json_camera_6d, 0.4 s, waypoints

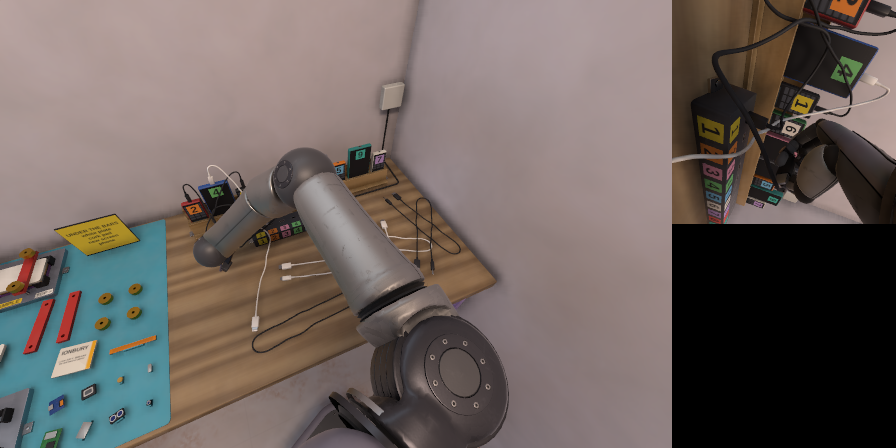R -177 -23 730, 72 -5 69, -44 -79 41, 0, tips 3 38 88, 19 30 84, 6 38 52, -9 37 47. Base. Head -48 51. Camera 1486, 0 -63 -77
{"arm": {"position": [-0.177, -0.023, 0.730], "rotation": [-0.529, 0.605, 0.595, -0.444, -0.795, 0.414], "gripper": 0.000, "thumb": [0.003, 0.038, 0.088], "index": [0.019, 0.030, 0.084], "middle": [0.006, 0.038, 0.052], "ring": [-0.009, 0.037, 0.047]}, "base": [0.000, 0.000, 0.000], "head": [-0.832, 0.884]}

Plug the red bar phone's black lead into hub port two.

{"arm": {"position": [-0.202, 0.042, 0.686], "rotation": [-0.708, 0.604, 0.367, -0.403, -0.771, 0.493], "gripper": 0.000, "thumb": [0.017, 0.056, 0.076], "index": [0.020, 0.023, 0.079], "middle": [0.006, 0.038, 0.052], "ring": [-0.009, 0.037, 0.047]}, "base": [0.000, 0.000, 0.000], "head": [-0.829, 0.884]}
